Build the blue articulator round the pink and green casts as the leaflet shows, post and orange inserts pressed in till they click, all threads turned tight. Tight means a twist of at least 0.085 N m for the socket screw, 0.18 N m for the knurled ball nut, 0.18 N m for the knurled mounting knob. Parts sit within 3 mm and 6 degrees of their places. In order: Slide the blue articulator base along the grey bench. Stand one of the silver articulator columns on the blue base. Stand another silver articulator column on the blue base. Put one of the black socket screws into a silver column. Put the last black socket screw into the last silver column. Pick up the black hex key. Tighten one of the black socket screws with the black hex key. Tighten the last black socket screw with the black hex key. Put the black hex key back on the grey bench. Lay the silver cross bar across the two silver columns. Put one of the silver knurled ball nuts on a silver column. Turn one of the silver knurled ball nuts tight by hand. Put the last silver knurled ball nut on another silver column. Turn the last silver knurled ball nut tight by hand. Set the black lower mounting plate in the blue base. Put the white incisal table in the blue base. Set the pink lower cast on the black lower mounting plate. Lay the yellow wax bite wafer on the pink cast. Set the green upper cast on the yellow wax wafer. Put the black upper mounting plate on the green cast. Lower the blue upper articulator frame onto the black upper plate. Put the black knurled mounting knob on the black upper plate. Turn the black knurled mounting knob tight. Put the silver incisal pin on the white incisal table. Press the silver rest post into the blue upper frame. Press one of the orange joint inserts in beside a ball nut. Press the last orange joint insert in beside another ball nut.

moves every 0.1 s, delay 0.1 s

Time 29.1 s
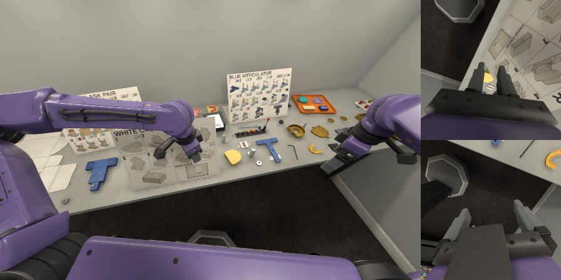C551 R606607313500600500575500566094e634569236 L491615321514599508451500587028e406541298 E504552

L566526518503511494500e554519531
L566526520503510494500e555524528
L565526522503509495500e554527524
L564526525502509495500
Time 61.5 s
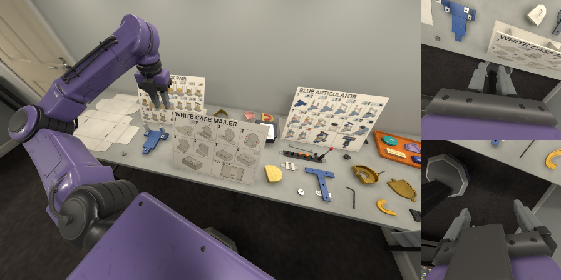C551 R630606260500600500596500527094e623569178 L455583357500600500599500487027e393564313 E529552

B501500489
L501500500 B502500472
R501500499 L502500500 B503500453
B504500440
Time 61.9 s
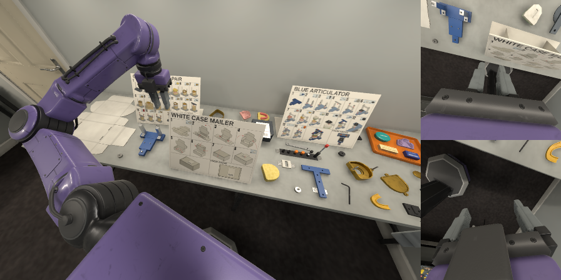C551 R630606260500600500596500527094e624569178 L455584357500600500599500487027e394564313 E529552

R502501498 L503499500 B505500435
B504500439
B503500452
B502500471
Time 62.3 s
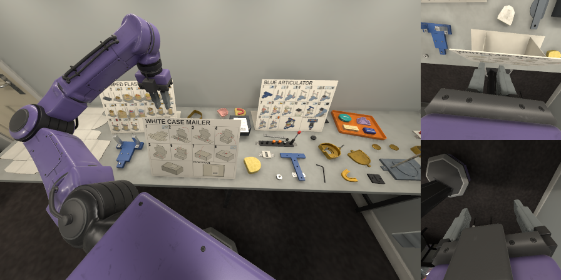C551 R630607260499600500596501527094e623570178 L455583357500600500599500487027e393564313 E529552

B503500487
R498499501 L498501500 B508500487
B516500475
B525499457
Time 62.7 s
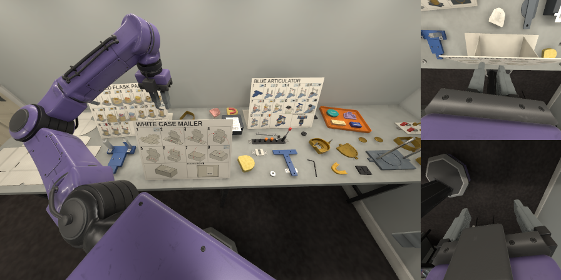C551 R630606260500600500596500527094e624570179 L455583358500600501599500487027e393564312 E529552

B533498444
R504502501 L505500502 B540498433
B545497427
B547497422
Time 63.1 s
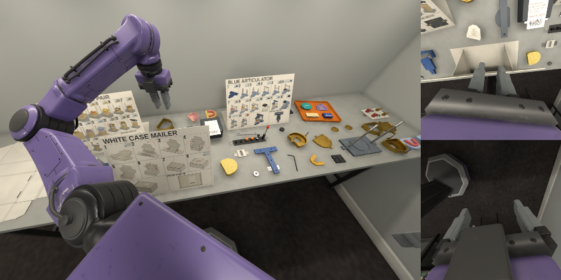C551 R630606260500600500596500527094e623569178 L455583357500600500599500487027e393564313 E529552

B547497421
R501500499 B545497425
B542497430
B536498440
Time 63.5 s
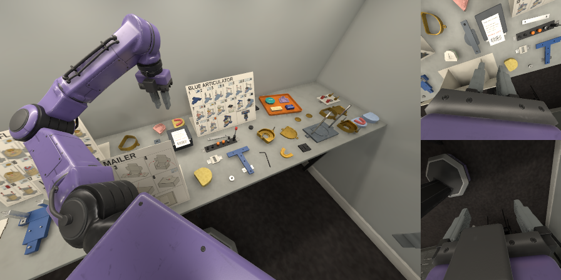C551 R630606260500600500596501527094e623570178 L455584357500600500599500487027e393564313 E529552

B529498454
R498499499 B520499468
L496499498 B510499484
R497499500 L496499497
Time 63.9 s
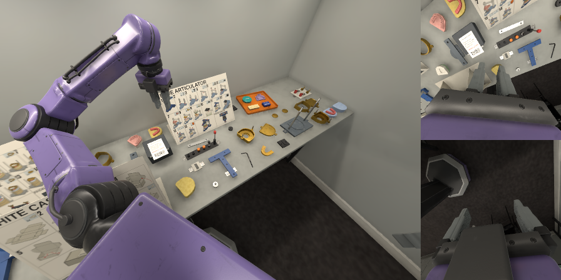C551 R630607260499600500596501527094e622569177 L455583357500600500599500487027e393564312 E529552

hold
hold
hold
R502501501
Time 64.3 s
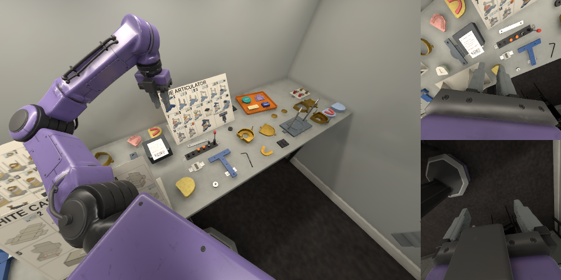C551 R630606260500600500596500527094e624569179 L455583357500600500599500487027e394564313 E529552

hold
L499500500
hold
hold
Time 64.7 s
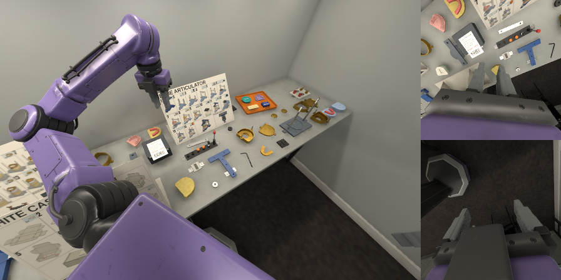C551 R630606260500600500596500527094e623569179 L455583357500600500599500487027e393564313 E529552

hold
hold
L502509499500497500500 B500500500
L504520498500492500494
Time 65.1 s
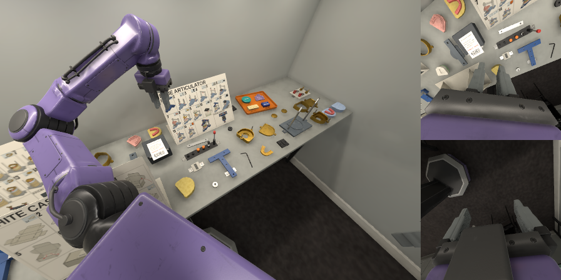C551 R630607260500600500596500527094e623569178 L455584357500600500599500488027e393564313 E529552

L507536497500483500500
L509548497500475500500
L511556497500467500500
L511558497500462500500
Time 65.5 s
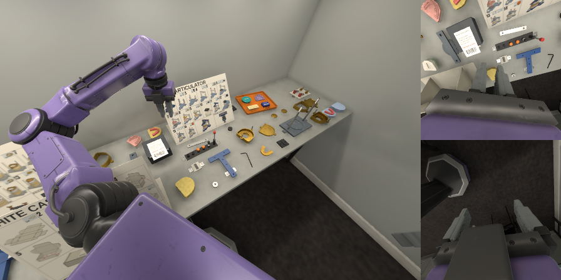C551 R630606260500600500596500527094e623569178 L457596356500600500600500508021e392566312 E529552

L511557496500459500500
L511555496500459499500
L511554496501459499500
L510553497501458499500
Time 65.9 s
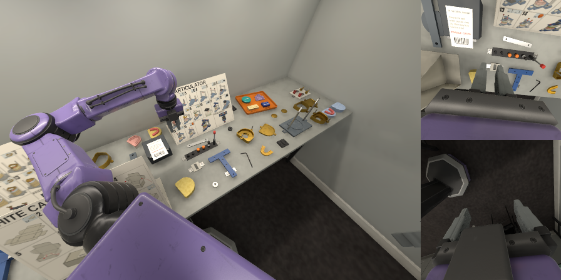C551 R630606260500600500596500527094e623569178 L462617355500600500582500557021e391570311 E529552

L510555496500458500500
L511557496500459500500
L512558496500462500500
L511555497501467499500
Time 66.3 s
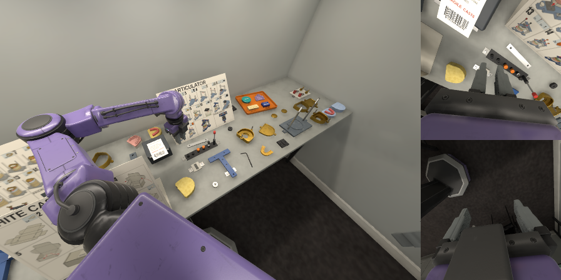C551 R630606260500600500596500527094e623569178 L465636354499600500547501588021e393571313 E529552

L509545497501476499500
L506533498501484499500
L504518498
L501508499500496500500
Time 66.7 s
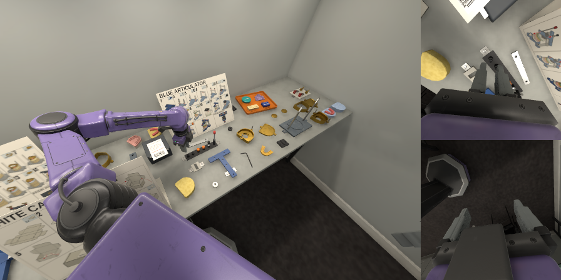C551 R630606260500600500596500527094e623569178 L468649353500600500526500597021e396572316 E529552

L501502500
hold
hold
hold
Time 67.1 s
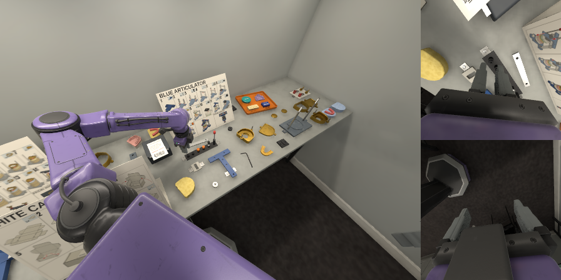C551 R630606260500600500596500527094e623569178 L468650353500600500524500597021e396572316 E529552

hold
L498509500
L497518500
L495527501
L496528501
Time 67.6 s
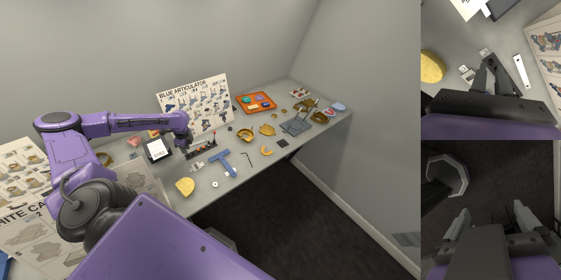C551 R630606260500600500596500527094e623569179 L467654353500600500525500597021e396573317 E529552

L497525501
L498519500e502505501
L500511500e501504501
L500505500e500504500
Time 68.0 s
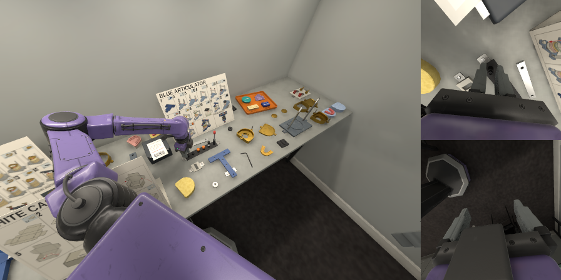C551 R630606260500600500596500527094e623569178 L466661353500600500525500597021e398573318 E529552

hold
hold
hold
L500500500500500500479
hold
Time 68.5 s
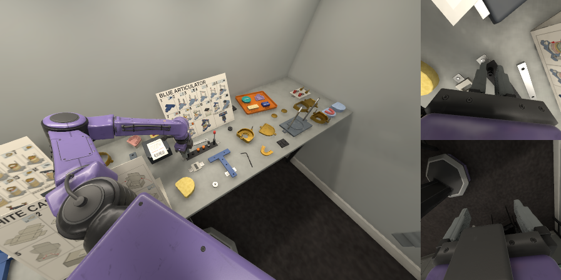C551 R630606260500600500596500527094e623569178 L466662353500600500525500597021e398574318 E529552

hold
hold
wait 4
L500491500
L500481500
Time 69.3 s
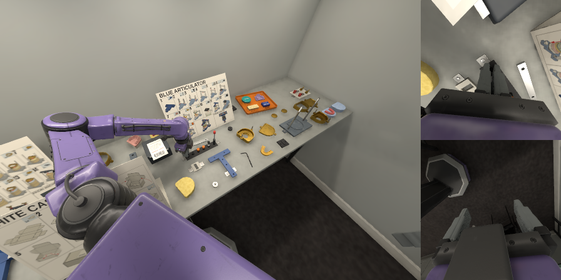C551 R630606260500600500596500527094e623569178 L466661354500600500525500597008e397574318 E529552

L498466500500502500500
L496456501500504500500
L493446502500507500500
L492439503500510500500
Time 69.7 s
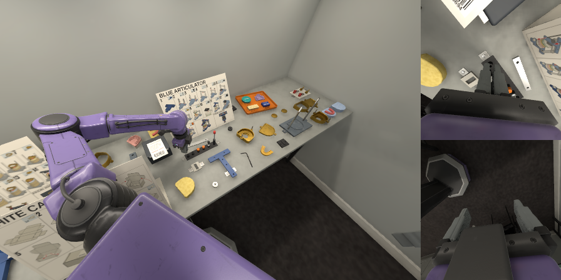C551 R630606260500600500596500527094e623569178 L465648354500600500528499596008e394572314 E529552

L491435503499512500500
L490434503499514500500
L490433503499514501500
L490433503500515501500
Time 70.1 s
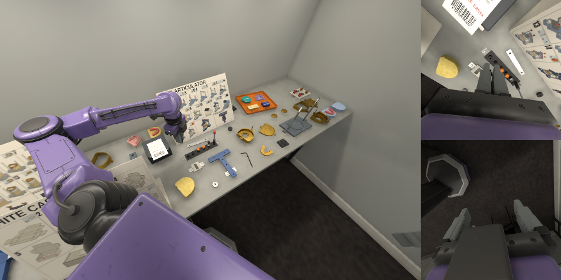C551 R630606260500600500596500527094e623569178 L462626355501600500542499591008e390571310 E529552

L490433504500515501500
L490433504500516500500
L490433504499515500500
L491433503499514500500
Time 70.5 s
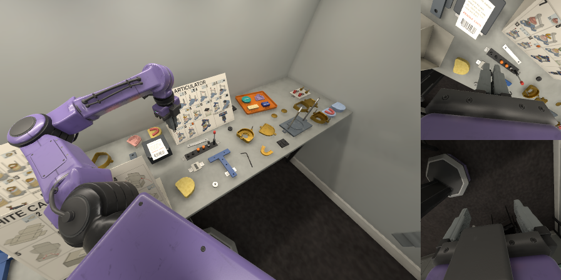C551 R630606260500600500596500527094e623569178 L459604356501600501557499582008e391568310 E529552

L491435503499512501500
L492439503500511501500
L493451503500508501500
L495464502500505500500
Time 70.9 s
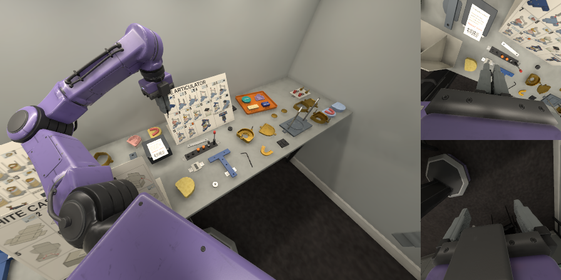C551 R630606260500600500596500527094e623569178 L456583357500600500567500574008e393563313 E529552

L497480501
L498491501500501500500
hold
hold
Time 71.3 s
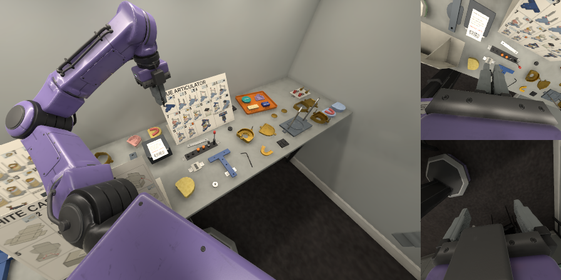C551 R630606260500600500596500527094e623569178 L455578357500600500569500573008e394561313 E529552

hold
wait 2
B497500503
B489500511
L500499499 B477500524
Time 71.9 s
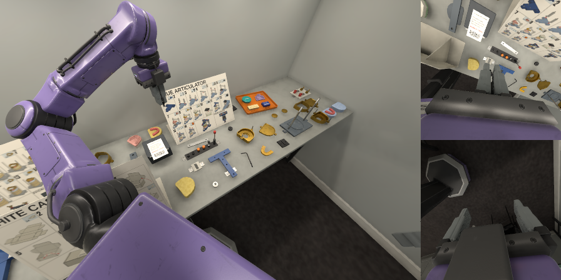C551 R630606260499600500596501527094e623569178 L455578357500600500569500573008e394561314 E529552

L497498497 B464499538
R496497497 B452498549
L495498495 B443497559
B436496565
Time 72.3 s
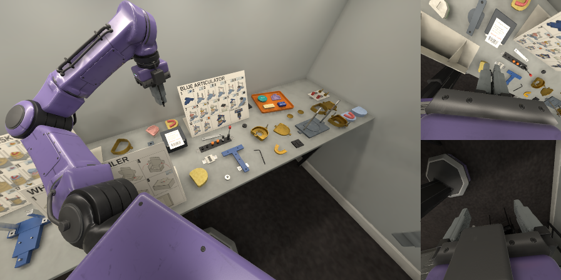C551 R630606260500600500596501527094e623569178 L455578357500600500569500573008e394561313 E529552

R500500499 L499499498 B432496570
B429496571
B430496571
R500500499 B433496570
